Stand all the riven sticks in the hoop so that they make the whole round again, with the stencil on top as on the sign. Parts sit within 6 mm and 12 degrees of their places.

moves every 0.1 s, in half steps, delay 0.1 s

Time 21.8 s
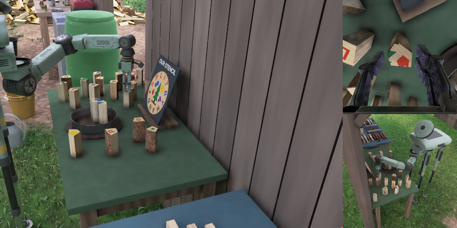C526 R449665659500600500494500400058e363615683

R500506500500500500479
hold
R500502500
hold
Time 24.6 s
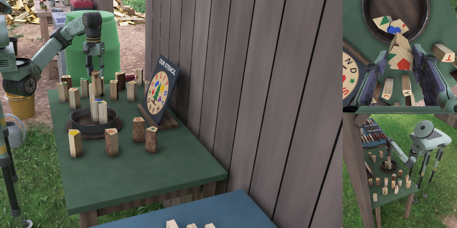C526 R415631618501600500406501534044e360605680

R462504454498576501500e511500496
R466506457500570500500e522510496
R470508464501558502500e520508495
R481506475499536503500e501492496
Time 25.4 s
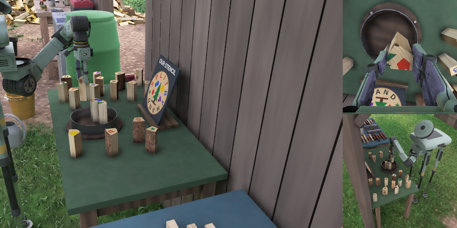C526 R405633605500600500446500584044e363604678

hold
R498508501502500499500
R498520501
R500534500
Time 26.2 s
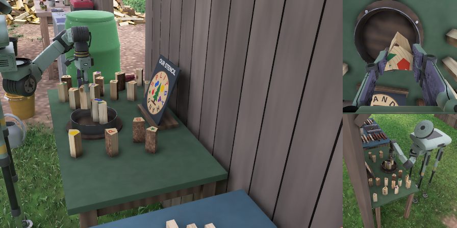C526 R405646605500600501446500584044e363609680

R505576502
R503560501
R500540500
R500524500
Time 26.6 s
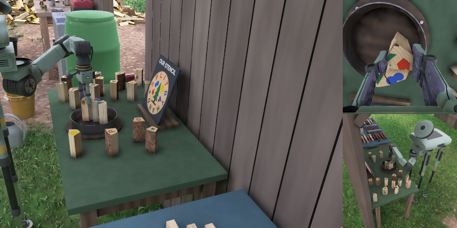C526 R406661606500600500447500584044e363616683

R500512500500500500510
R500504500500500500509
hold
hold
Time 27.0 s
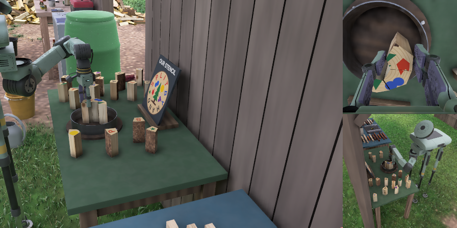C526 R406663606500600501447500585053e363618684

hold
hold
R500486500
R500472500500498500500
R496460506500492500500
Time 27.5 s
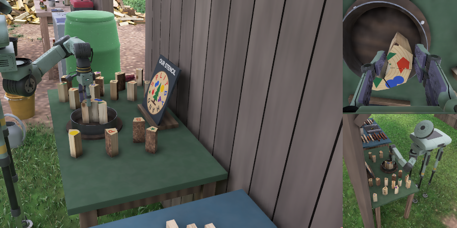C526 R406661606500600500446500584053e363618683

R488456515500480500500
R478464527498456501500
R469480539498434501500
R463492545500424500500
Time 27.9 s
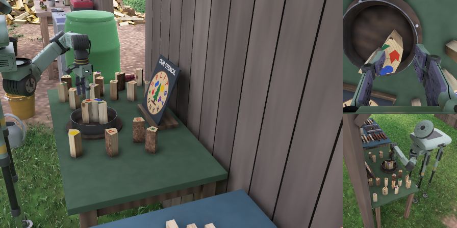C526 R402653610500600500428500570053e357613684

R462498548501420502500e401470508
R464500547501420502500
R464500547500420500500
R463500545500424500500
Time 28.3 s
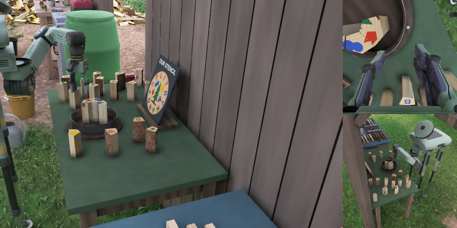C526 R394653620500600500401500517053e337607686

R461500546500422500500
R461500546501422502500e412490485
R463500545501422502500e425508491
R466500546500422500500e425508486
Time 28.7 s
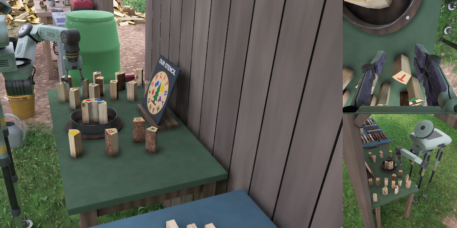C526 R386653630500600500408500460053e316605684

R464500547500420500500
R461500546501422502500e429508479
R462500548501422502500e436516480
R466500546500422500500
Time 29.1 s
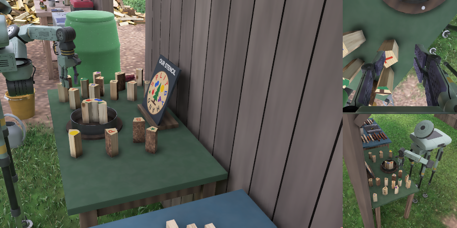C526 R378653640500600499447500415053e300606680

R463500545500422500500
R463502545501422502500e439504466
R464502547503422501500e450512473
R466504546502424499500
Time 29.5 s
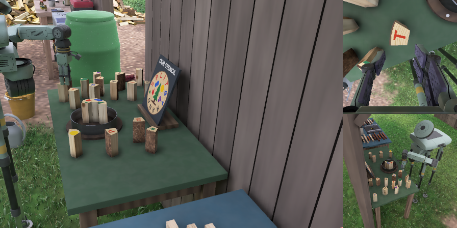C526 R370653650500600499504499400053e285607672

R463504545500424500500e451506464
R463506545501422502500e458512470
R465510544501424502500e460502465
R467514539500430500500e466498463
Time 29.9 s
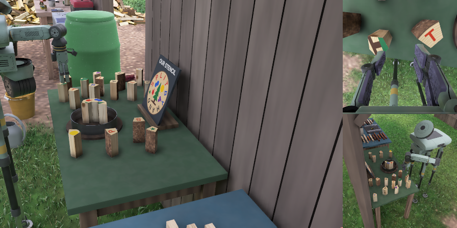C526 R362654660500600500558499419053e274610665

R472516533500440500500e471504472
R481514524500462500500e481506483
R489510517503482501500e491504493
R494504508e497502497
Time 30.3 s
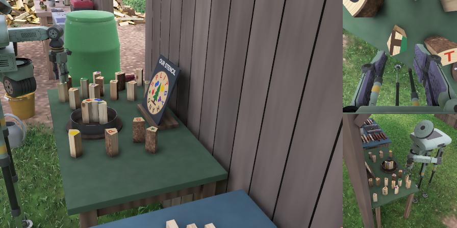C526 R357657667500600499584499446053e268610659

R498502501
hold
hold
R501512502
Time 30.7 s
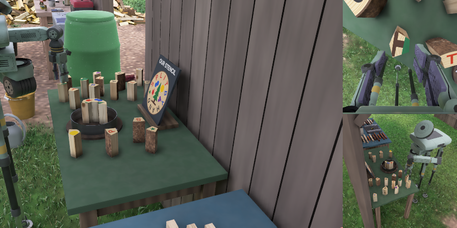C526 R356658667500600500584500446053e267611659

R501524502
R500534500
R501536497
R500526500
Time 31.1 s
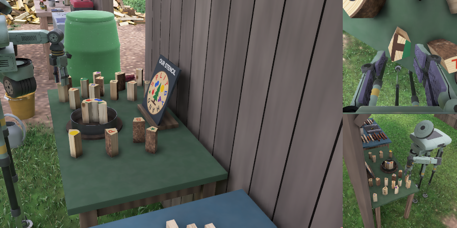C526 R356663667500600500584500446053e267612660

R500512500500502500478
hold
R500502500
hold
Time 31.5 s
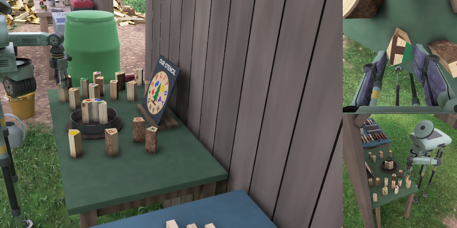C526 R357666667500600500584500446046e267614660

hold
hold
hold
hold
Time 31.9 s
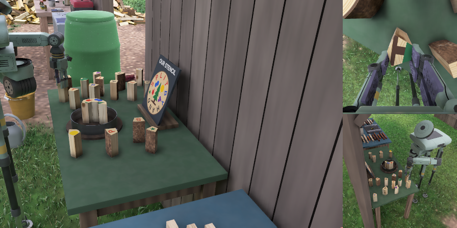C526 R357666667500600500584500446037e267614660

R500486500
R502472499500504500500
R503460497500522500500
R506452492498544501500
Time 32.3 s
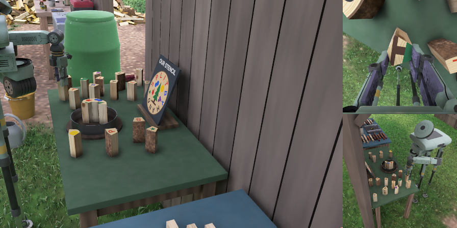C526 R357662667500600500582500443037e267613660

R507448489498562501500
R509446488500572500500e517496517
R508446487500576500500e519484510
R510446486500576500500e522488515
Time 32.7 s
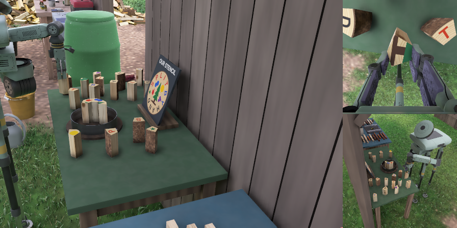C526 R358650665500600500546500411037e270613664

R510448486500578500500e523482511
R511446483500580500500e526480512
R513448478500578500500e526474508
R517452477500578500500e535484520
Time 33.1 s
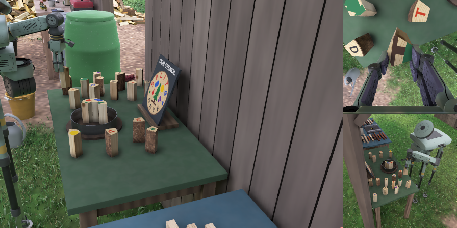C526 R360639661500600500490500401037e275610666

R521460469500578500500e541488526
R527470463498578501500e542482521
R531484457500578500500e549492529
R532496453500578500500e560508542
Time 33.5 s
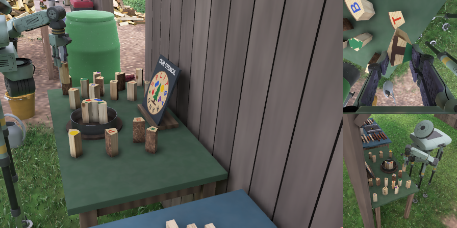C526 R366631654500600500436500423037e283606670

R530500453500578500500e560506538
R532500453498578501500e553492524
R534500452498578501500e562494525
R532500453500578500500e578506534
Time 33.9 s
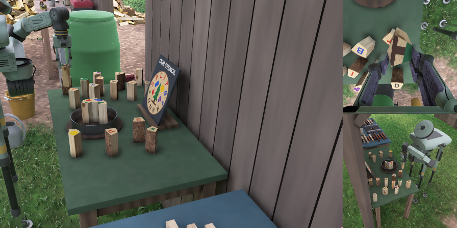C526 R372631644500600500404500471037e296605677

R532500453500576500500e585514536
R532500453500576500500e575498520
R533500454498576501500e565490511
R532500453497578499500e576498511
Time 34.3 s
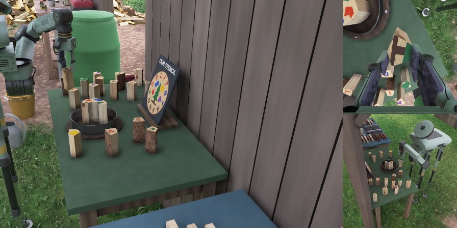C526 R379631633499600501404499529037e313606683

R532500453499578498500e593512516
R532500453500578500500e594510509
R532500453500576500500e573492495
R534500452500578500500e574492493
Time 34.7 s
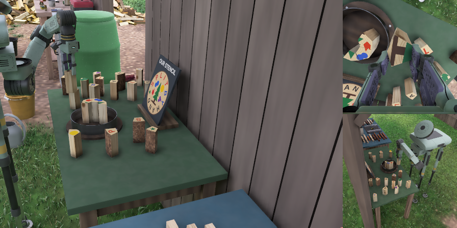C526 R386631623500600501436499577037e331606686

R532498453500578500500e589506494
R532500453498578501500e581504488
R532500453497578499500e568496482
R532500453499578498500e578504481
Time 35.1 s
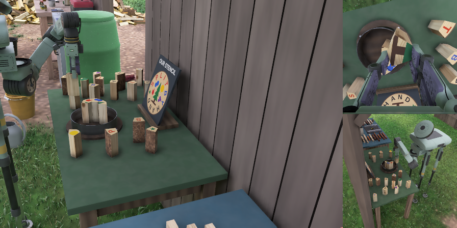C526 R394631612499600500490500600037e348606683

R532500453500576500500e577504477
R534502452500578500500e566496472
R532502453500580500500e568502470
R531502455499576498500
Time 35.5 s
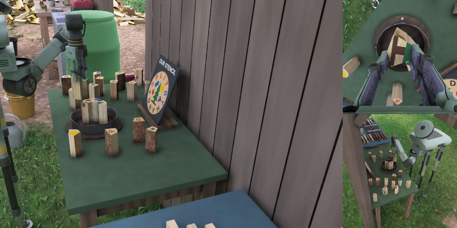C526 R401631602500600500546500589037e364605678

R529506456499570498500
R526506461500560500500
R520506472500538500500
R511506483500516500500
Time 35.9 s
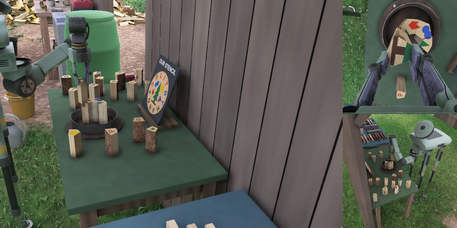C526 R407632593500600500584500555037e383611670

R504502492
R501500497
hold
hold
R500510500499502498500
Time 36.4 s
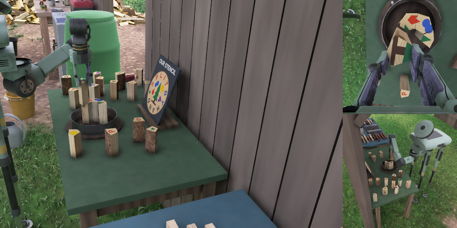C526 R408633592500600500585500553037e384611669

R500520500e496510508
R500534500e497516510
R500546500e500524511
R501562502e491522516
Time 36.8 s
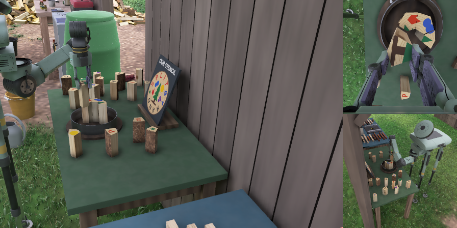C526 R408637592501600500585499552037e383613670

R501574502e476508521
R499578503e480514520
R499578504e488532521
R499562504e496534514
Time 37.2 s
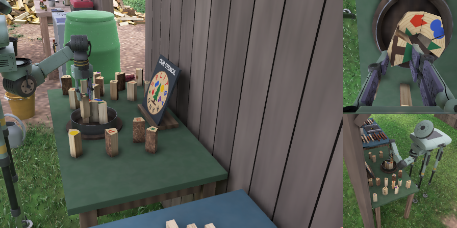C526 R408652592501600500585499553037e380617674

R500542500e499522509
R499522498500500500500e499510504
R500510500500500500510
R501504502500500500509
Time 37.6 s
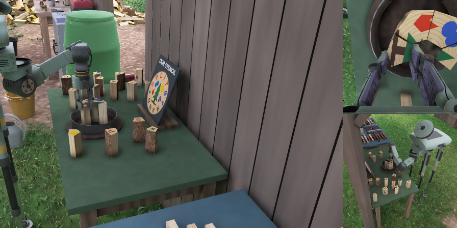C526 R408663592501600500585499552037e380622676

hold
hold
hold
hold
R500488500
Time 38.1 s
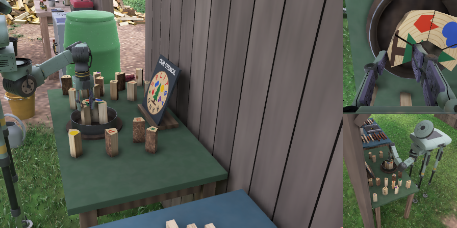C526 R408663592501600500585499552046e380623676

R499476498
R499462492501500502500
R500456481501498502511
R499464449501492502500
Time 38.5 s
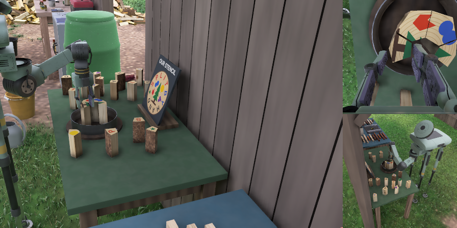C526 R408658592501600500585499553046e381620675

R500478417500486500500
R500492398500484500500e554444426
R499498396498484501500e554454419
R499500396498484501500e567486413
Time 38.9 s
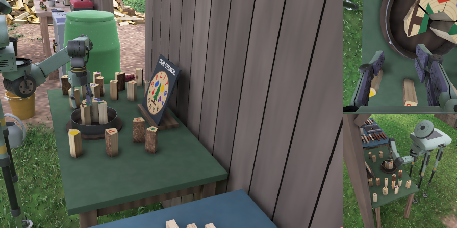C526 R408653576500600501580500560057e390610663

R500504394497482499500e566494406
R500508392497482499500e556490401
R498510399499484498500e553506405
R499518413499486498500e544516416
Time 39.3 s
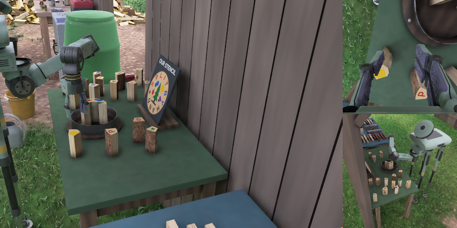C526 R408653553500600500572500569057e403606642

R500522430498490501500
R500518458498494501500
R499510479
hold
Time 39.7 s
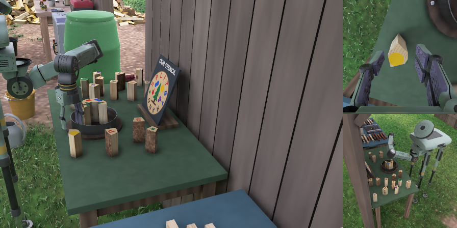C526 R407657538500600501566500575057e410608628

R502502499
hold
R500500500
hold
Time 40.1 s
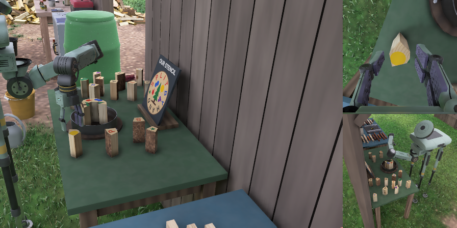C526 R407658537500600500566500575057e410608627

hold
hold
R498500501
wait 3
R500512500
R500524500
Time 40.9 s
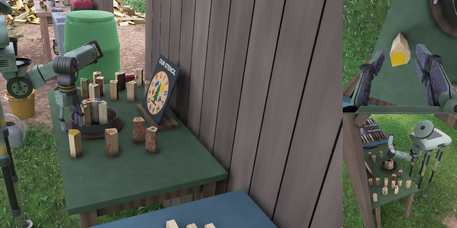C526 R407658537500600500566500575057e410608627

R500534500
R500536500
R500526500
R500512500500500500479
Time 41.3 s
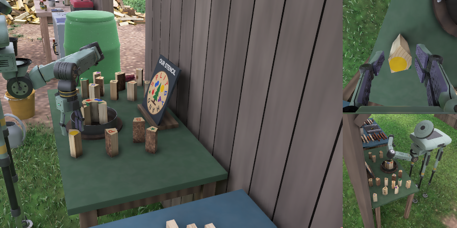C526 R407664538500600500566500575057e411611627

hold
R500502500
hold
hold
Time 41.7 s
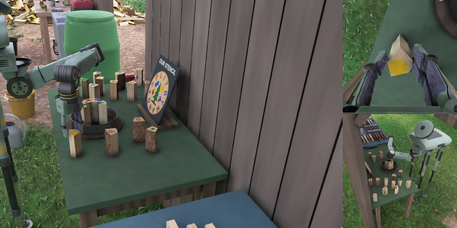C526 R407666538500600500566500575043e412612628

R500490500
R501478502500496500500
R504462511500484500500
R507448525500468500500
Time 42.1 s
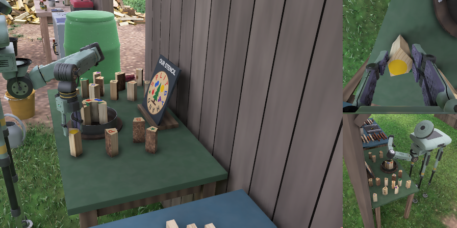C526 R407664538500600500565500576043e411611628

R512440540500448500500e482486534
R515438548500434500500e479488542
R519440553500430500500
R518440555502430499500
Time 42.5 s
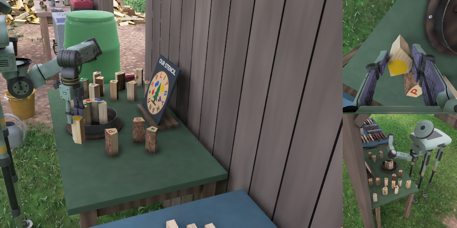C526 R409652545500600499534501594042e407606635

R518440557500428500500e469480543
R519444559500428500500e470488542
R521450565501426502500
R520454567503428501500
